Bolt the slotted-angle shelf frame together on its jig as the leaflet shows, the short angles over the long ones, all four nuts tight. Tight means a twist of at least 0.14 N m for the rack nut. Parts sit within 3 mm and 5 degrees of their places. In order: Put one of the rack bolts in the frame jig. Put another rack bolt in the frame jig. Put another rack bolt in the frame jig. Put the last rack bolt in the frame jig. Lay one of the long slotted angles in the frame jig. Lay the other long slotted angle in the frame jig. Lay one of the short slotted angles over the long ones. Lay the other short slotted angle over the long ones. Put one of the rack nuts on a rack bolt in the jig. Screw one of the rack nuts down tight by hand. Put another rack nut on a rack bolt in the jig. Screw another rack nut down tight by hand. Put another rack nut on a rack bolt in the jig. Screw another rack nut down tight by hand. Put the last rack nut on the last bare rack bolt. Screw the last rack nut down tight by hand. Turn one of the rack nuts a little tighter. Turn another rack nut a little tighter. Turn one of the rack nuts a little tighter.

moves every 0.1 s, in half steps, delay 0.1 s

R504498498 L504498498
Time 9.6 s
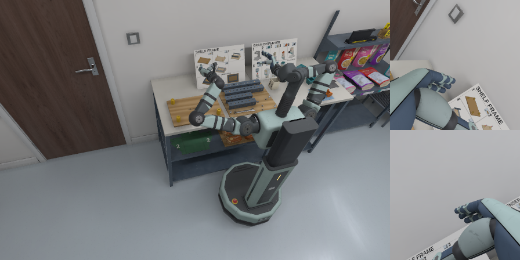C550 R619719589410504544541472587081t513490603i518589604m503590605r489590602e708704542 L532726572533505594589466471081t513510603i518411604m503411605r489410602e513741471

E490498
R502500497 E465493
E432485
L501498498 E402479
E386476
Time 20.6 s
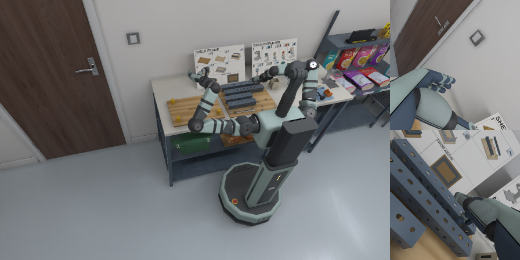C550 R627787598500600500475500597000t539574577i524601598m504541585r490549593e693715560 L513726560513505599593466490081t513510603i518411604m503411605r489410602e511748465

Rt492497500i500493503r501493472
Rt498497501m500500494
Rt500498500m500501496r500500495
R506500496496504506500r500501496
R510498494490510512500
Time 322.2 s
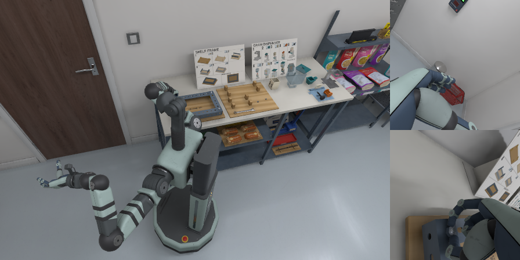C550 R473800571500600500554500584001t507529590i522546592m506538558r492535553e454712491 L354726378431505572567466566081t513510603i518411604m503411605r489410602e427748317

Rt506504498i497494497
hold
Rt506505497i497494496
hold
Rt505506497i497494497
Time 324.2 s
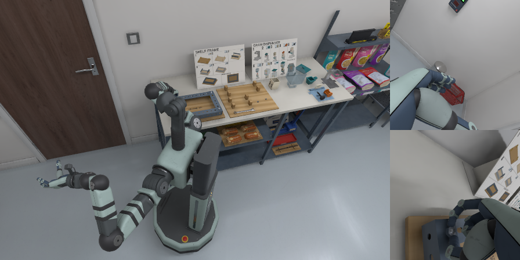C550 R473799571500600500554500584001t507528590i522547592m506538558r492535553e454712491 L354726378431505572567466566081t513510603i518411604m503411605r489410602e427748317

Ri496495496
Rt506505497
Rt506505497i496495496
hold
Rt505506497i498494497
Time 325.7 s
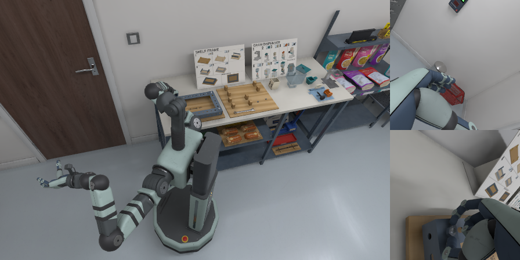C550 R473800571500600500554500584006t507525590i523550592m506538558r492535553e454712491 L354726378431505572567466566081t513510603i518411604m503411605r489410602e427748317

Rt504507499i496492498
Rt505508498i495492497
Rt505505499i496494498
R503502500
Rt506505498i497494497
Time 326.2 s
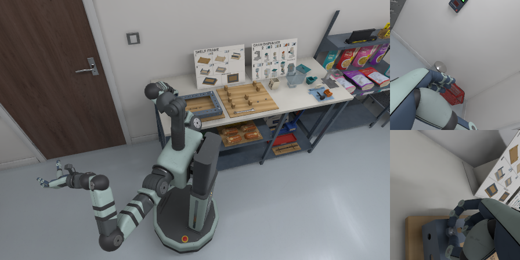C550 R473799571500600500554500584002t508528590i522547592m506538558r492535553e454712491 L354726378431505572567466566081t513510603i518411604m503411605r489410602e427748317

Rt506505497i496495496
Rt507505497
Ri496494496
Rt505506497
Rt504506497i499494497
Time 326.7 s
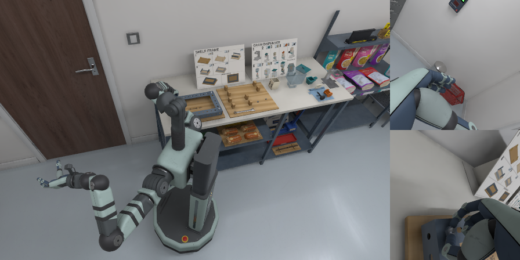C550 R473800571500600500554500584004t513526590i518548592m506538558r492535553e454712491 L354726378431505572567466566081t513510603i518411604m503411605r489410602e427748317

Ri500494497
Rt501499500i499502500
Rt501497500i499505500
Rt499497500
Rt496498500i503503500
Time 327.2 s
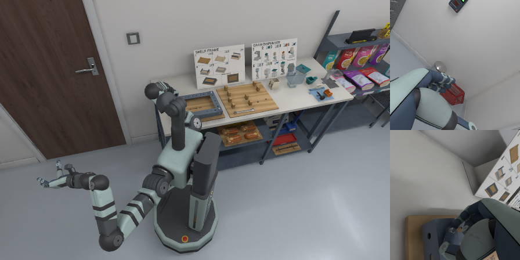C550 R473800571500600500554500584006t515526590i515550592m506538558r492535553e454712491 L354726378431505572567466566081t513510603i518411604m503411605r489410602e427748317

Rt493500500i507499500
Rt491502500i509497500
Rt493503500i506496499
Rt498504500i502495499
Rt503506499i497493498
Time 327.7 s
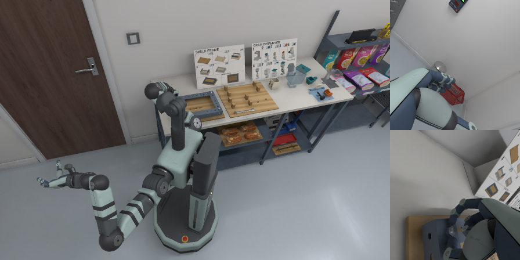C550 R473800571500600500554500584006t507525590i524550592m506538558r492535553e454712491 L354726378431505572567466566081t513510603i518411604m503411605r489410602e427748317

Rt505508498i495492497
Rt505505499
Rt505505498
hold
Rt505505498i496495497
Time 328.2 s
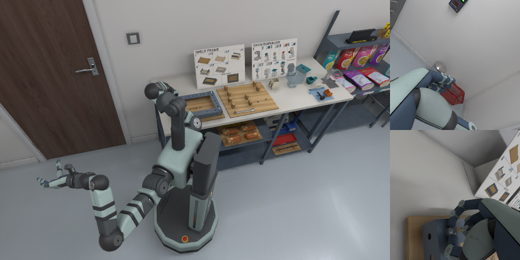C550 R473800571500600500554500584002t508528590i522547592m506538558r492535553e454712491 L354726378431505572567466566081t513510603i518411604m503411605r489410602e427748317

Rt506505498
Rt506505497i496495497
Rt506505497
Rt506505497
hold
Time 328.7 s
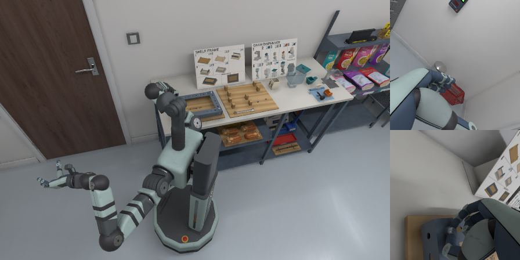C550 R473800571500600500554500584003t512527590i517548592m506538558r492535553e454712491 L354726378431505572567466566081t513510603i518411604m503411605r489410602e427748317

Rt503499500i498501500
Rt503498500i498504500
Rt502497500i499505500
R501502502t499498500i502503500
Rt494499500i505501500
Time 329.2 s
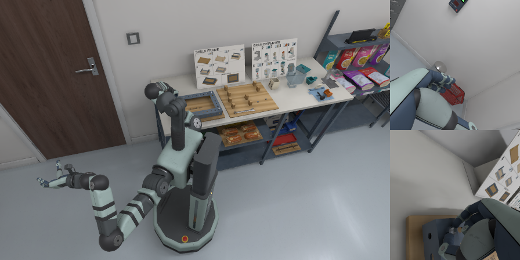C550 R472800571500600500554500584008t515524590i515552592m506538558r492535553e454712491 L354726378431505572567466566081t513510603i518411604m503411605r489410602e427748317

Rt491501500i508498500
Rt491502500i507497500
Rt496503499i504496499
Rt501506499i499494498
Rt505508498i496492497
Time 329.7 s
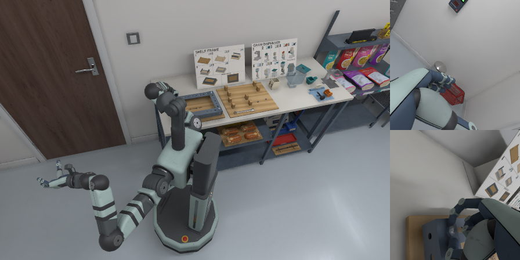C550 R473800571500600500554500584005t506526590i524549592m506538558r492535553e454712491 L354726378431505572567466566081t513510603i518411604m503411605r489410602e427748317

Rt506506499i496493498
hold
Ri496495497
Rt505504498
Rt506505498i496495497
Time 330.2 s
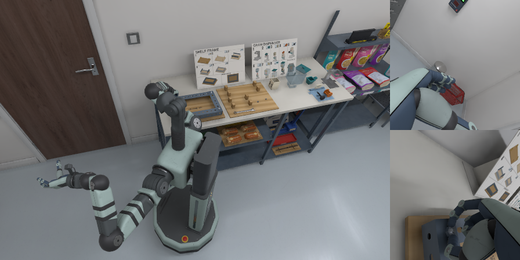C550 R473800571500600500554500584002t509528590i521547592m506538558r492535553e454712491 L354726378431505572567466566081t513510603i518411604m503411605r489410602e427748317

Rt506505497
Ri497495497
Rt505506497
hold
Rt502499500i499500500
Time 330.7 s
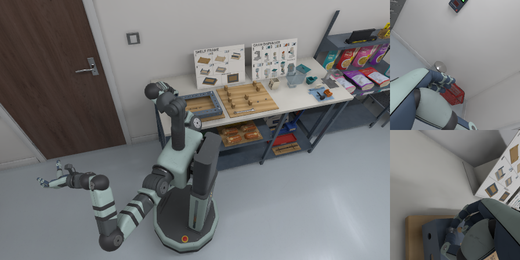C550 R473800571500600500554500584003t514527590i516548592m506538558r492535553e454712491 L354726378431505572567466566081t513510603i518411604m503411605r489410602e427748317

Ri499503499
Rt501497499i499505499
Rt499498499i500504499
Rt496498500i504502500
Rt492500500i507499500
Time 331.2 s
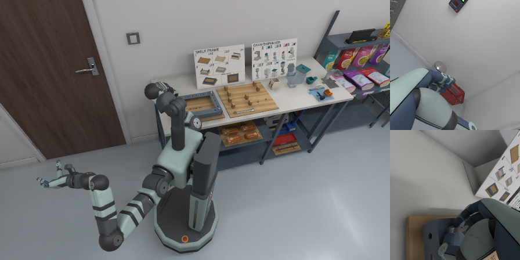C550 R472800571500600500554500584009t514524589i516553591m506538558r492535553e454712491 L354726378431505572567466566081t513510603i518411604m503411605r489410602e427748317

Rt491502500i508497500
Rt494503500i505496500
Rt499504500i501494499
Rt504507499i497492498
Rt505508498i495492497
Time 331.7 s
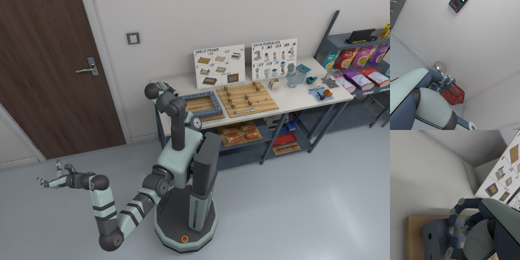C550 R473800571500600500554500584002t507528590i523547591m506538558r492535553e454712491 L354726378431505572567466566081t513510603i518411604m503411605r489410602e427748317

Rt505505499i496494498
hold
Rt506505498i497494497
hold
Rt506505497i496494496
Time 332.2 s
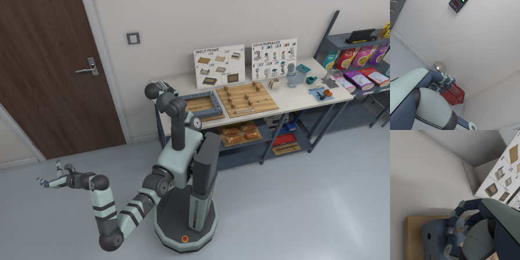C550 R473800571500600500554500584002t509527591i521547592m506538558r492535553e454712491 L354726378431505572567466566081t513510603i518411604m503411605r489410602e427748317

Ri496494496
Rt506506497
Ri499494497
hold
Rt501499499i499501499
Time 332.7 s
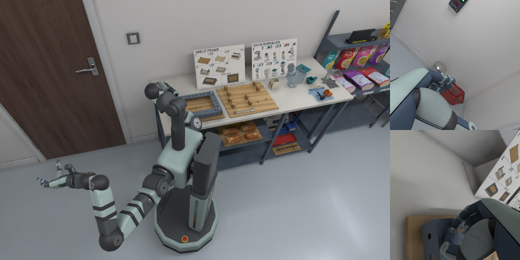C550 R473800571500600500554500584004t515527590i516548592m506538558r492535553e454712491 L354726378431505572567466566081t513510603i518411604m503411605r489410602e427748317

Rt501497499i499504499
Ri499505499
Rt497498500i502503500
Rt493500500i506500500
Rt491501500i509498500
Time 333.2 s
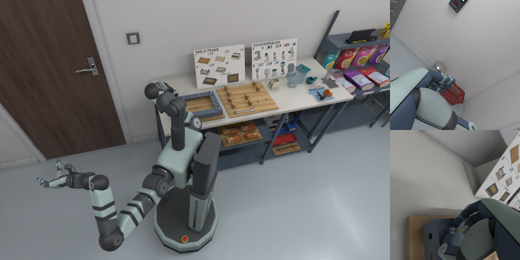C550 R472800571500600500554500584009t514524589i516552592m506538558r492535553e454712491 L354726378431505572567466566081t513510603i518411604m503411605r489410602e427748317

Rt492502501i507496500
Rt497503500i503495499
Rt502506499i498493498
Rt505508498i495492497
Rt506506499
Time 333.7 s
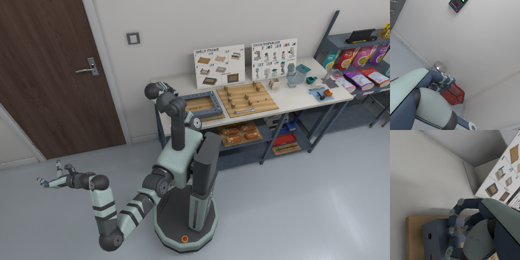C550 R473800571500600500554500584002t507528589i523546591m506538558r492535553e454712491 L354726378431505572567466566081t513510603i518411604m503411605r489410602e427748317

hold
hold
Rt505505498i496494497
Rt506505497
Ri496494497
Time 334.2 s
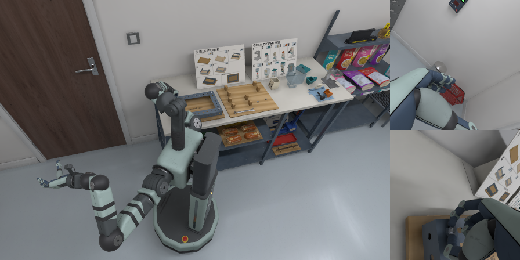C550 R473800571500600500554500584003t510527591i520548592m506538558r492535553e454712491 L354726378431505572567466566081t513510603i518411604m503411605r489410602e427748317

Rt505506497
Rt505506497i498494497
hold
Rt501500499i498500499
Rt501498499i499503499
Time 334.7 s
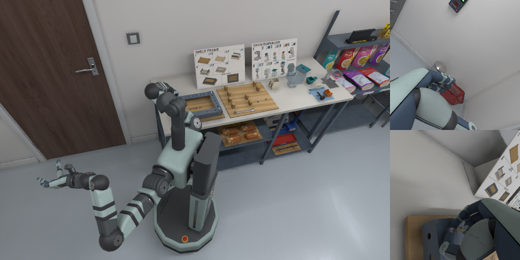C550 R473800571500600500554500584004t516526590i516548592m506538558r492535553e454712491 L354726378431505572567466566081t513510603i518411604m503411605r489410602e427748317

Rt500497499i499505499
Rt498498500i501504500
Rt495499500i505501500
Rt492501500i508498500
Rt491502500i508497500
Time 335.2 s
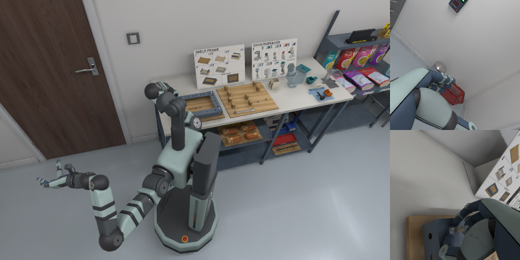C550 R472800571500600500554500584009t513524590i518552592m506538558r492535553e454712491 L354726378431505572567466566081t513510603i518411604m503411605r489410602e427748317

Rt495503500i504496499
Rt500505500i500494499
Rt504507499i496492498
Rt505508499i495492498
Rt505505499
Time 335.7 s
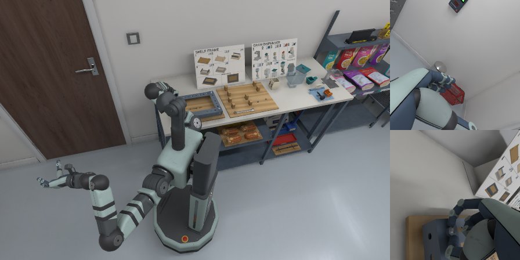C550 R473800571500600500554500584001t507528590i522546591m506538558r492535553e454712491 L354726378431505572567466566081t513510603i518411604m503411605r489410602e427748317

R503502500i496495497
Rt506505497
hold
Rt506505497
Ri498495497
Rt506505498i497495497
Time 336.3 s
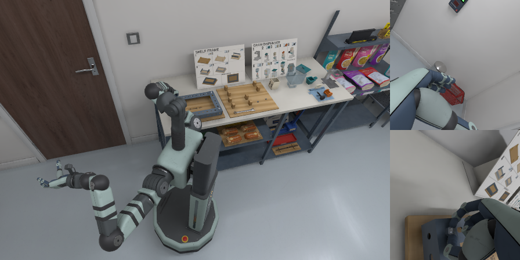C550 R473800571500600500554500584002t510527590i519547592m506538558r492535553e454712491 L354726378431505572567466566081t513510603i518411604m503411605r489410602e427748317

Rt506506498i498495497
hold
Rt502499500i499502500
Rt502497499i499505499
Rt500497500i500505500
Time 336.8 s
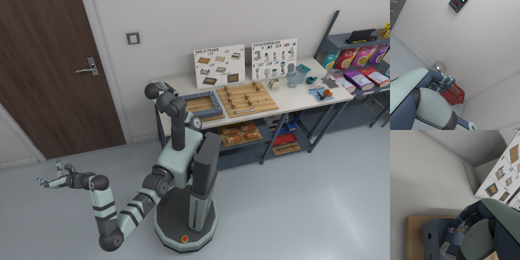C550 R473800571500600500554500584004t515526590i515549592m506538558r492535553e454712491 L354726378431505572567466566081t513510603i518411604m503411605r489410602e427748317

Rt497498500i504503500
Rt493500500i507499500
Rt491502500i508497500
Ri505496499
Rt497504500i501495499
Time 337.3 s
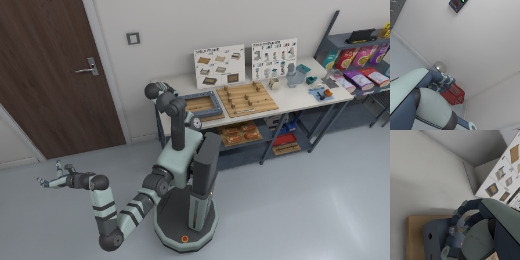C550 R473800571500600500554500584007t509525590i521551592m506538558r492535553e453712491 L354726378431505572567466566081t513510603i518411604m503411605r489410602e427748317

Rt502506499i497493498
Rt505508498i496492497
Rt506505499
hold
Ri496495497
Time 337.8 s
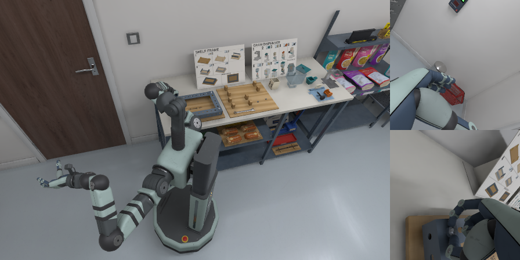C550 R473800571500600500554500584001t507529590i522546591m506538558r492535553e454712491 L354726378431505572567466566081t513510603i518411604m503411605r489410602e427748317

Rt506504498
Ri496495497
Rt506505497i496494497
hold
Rt505506497i498494497
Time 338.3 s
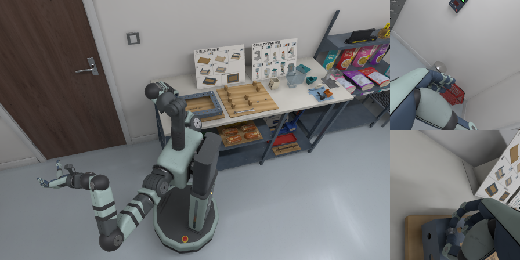C550 R473800571500600500554500584003t512527591i519548592m506538558r492535553e454712491 L354726378431505572567466566081t513510603i518411604m503411605r489410602e427748317

Ri500494497
Rt502499499i500501499
Rt501498499i499504499
Rt501497500
Rt498498500i502503500
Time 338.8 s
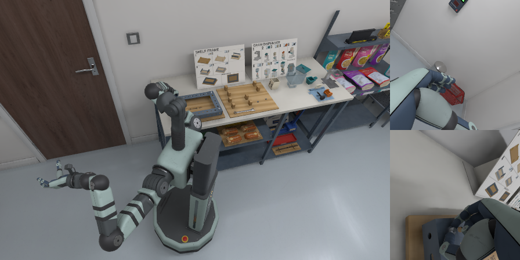C550 R473800571500600500554500584005t515526589i516549592m506538558r492535553e454712491 L354726378431505572567466566081t513510603i518411604m503411605r489410602e427748317

Rt494499500i505501500
Rt491501500i508498500
Rt491502500i507497500
Rt496503500i504496499
Rt501505500i499494499
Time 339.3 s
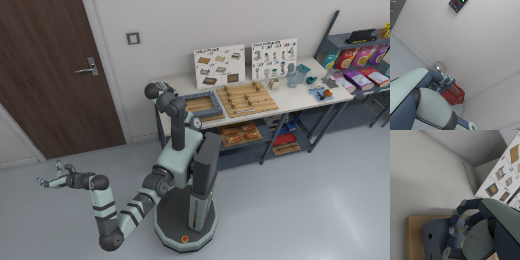C550 R473800571500600500554500584007t507525590i522551592m506538558r492535553e453712491 L354726378431505572567466566081t513510603i518411604m503411605r489410602e427748317

Rt505508499i496492498
Rt506506499i496493498
Ri496494498
hold
Rt505505498i496495497
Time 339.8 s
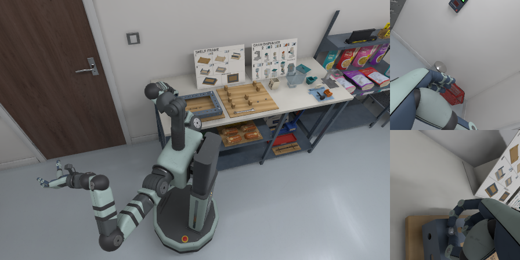C550 R473800571500600500554500584002t508528591i522547592m506538558r492535553e454712491 L354726378431505572567466566081t513510603i518411604m503411605r489410602e427748317

Rt506505497
Ri497495496
Rt506506496i497494496
Rt505506497
hold
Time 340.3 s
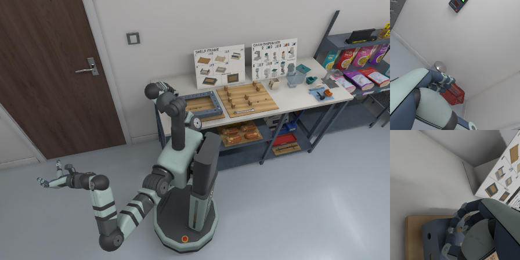C550 R473800571500600500554500584004t512527591i518548592m506538558r492535553e454712491 L354726378431505572567466566081t513510603i518411604m503411605r489410602e427748317

Rt501500500i499500500
Rt501499500i499503500
Rt501497499i499505499
Rt500498499i501504499
Rt496499500i504502500
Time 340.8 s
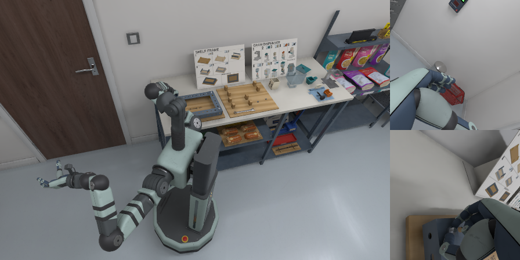C550 R473800571500600500554500584006t515525590i515550592m506538558r492535553e454712491 L354726378431505572567466566081t513510603i518411604m503411605r489410602e427748317

Rt492500500i507499500
Rt491502500i508497500
Ri505496500
Rt499504500i501494499
Rt503507499i496492498
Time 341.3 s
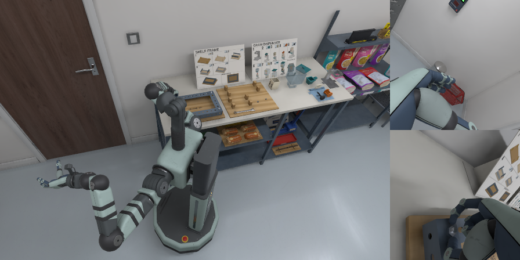C550 R473800571500600500554500584006t506525590i524550592m506538558r492535553e453712491 L354726378431505572567466566081t513510603i518411604m503411605r489410602e427748317

Rt505508498i495492497
Rt505505499
hold
Rt506505498
Ri497495497
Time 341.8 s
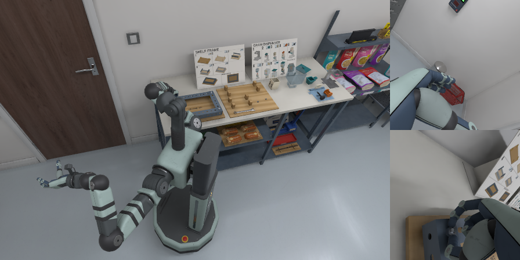C550 R473800571500600500554500584002t509528590i521547592m506538558r492535553e454712491 L354726378431505572567466566081t513510603i518411604m503411605r489410602e427748317

Rt506505498i496495497
Rt506505497
Rt506505497i497494497
Rt506505497
Ri499495497
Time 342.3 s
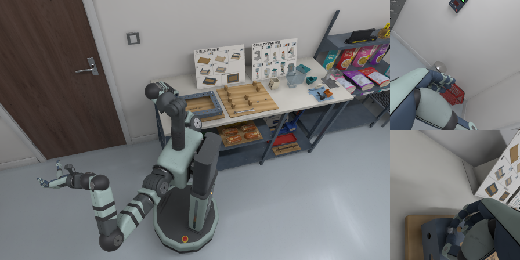C550 R473800571500600500554500584003t512527590i516547592m506538558r492535553e454712491 L354726378431505572567466566081t513510603i518411604m503411605r489410602e427748317

Rt503499500i499502500
Rt503498499i500505499
R500502503t501497500
Rt498498500i503503500
Rt493500500i506500500
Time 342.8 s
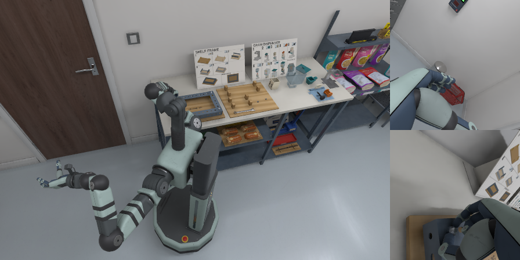C550 R472800571500600500554500584008t515524590i515552591m506538558r492535553e453712491 L354726378431505572567466566081t513510603i518411604m503411605r489410602e427748317

Rt491501500i508498500
Rt492502500i506496500
Rt497503500i502495500
Rt502506499i498493499
Rt505508498i496492497
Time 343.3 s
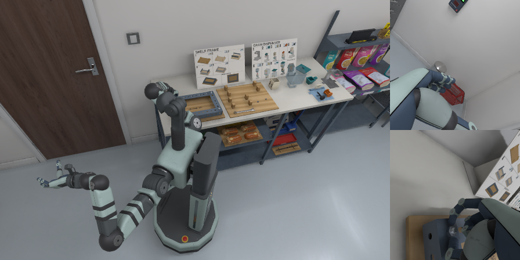C550 R473800571500600500554500584004t506526590i523548592m506538558r492535553e453712491 L354726378431505572567466566081t513510603i518411604m503411605r489410602e427748317

Rt506506499
Ri497495498
Ri496495497
Rt505504498
Rt506504497
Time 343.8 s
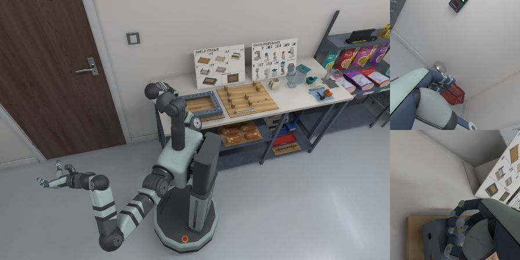C550 R473800571500600500554500584002t509528591i520547592m506538558r492535553e454712491 L354726378431505572567466566081t513510603i518411604m503411605r489410602e427748317

Rt506505497i497495496
hold
Rt505506497i497495497
hold
Rt502499500i498501500
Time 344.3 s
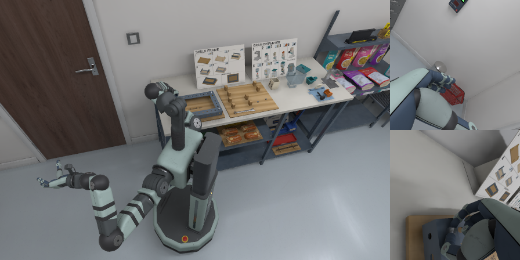C550 R473800571500600500554500584003t514527590i517548592m506538558r492535553e454712491 L354726378431505572567466566081t513510603i518411604m503411605r489410602e427748317

Rt501498500i499503500
Rt501497500i499505500
Rt499498500i501504500
Rt495499500i505502500
Rt492501500i508499500
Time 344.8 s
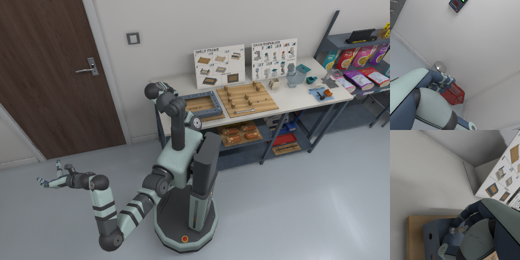C550 R472800571500600500554500584009t515524590i516552592m506538558r492535553e453712491 L354726378431505572567466566081t513510603i518411604m503411605r489410602e427748317

Rt491502500i508497500
Rt495503500i504496499
Rt500505499i500494498
Rt504507498i496492497
Rt505508498i495492498
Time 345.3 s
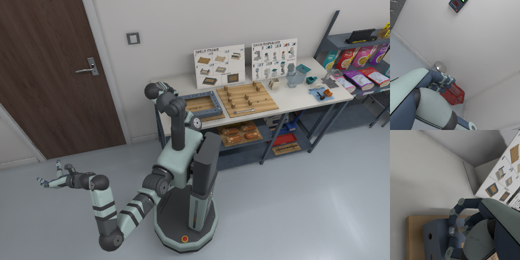C550 R473800571500600500554500584001t507528590i523546591m506538558r492535553e453712491 L354726378431505572567466566081t513510603i518411604m503411605r489410602e427748317

Rt505505499
hold
Rt506505498i497495497
Rt506505497
Ri497495496
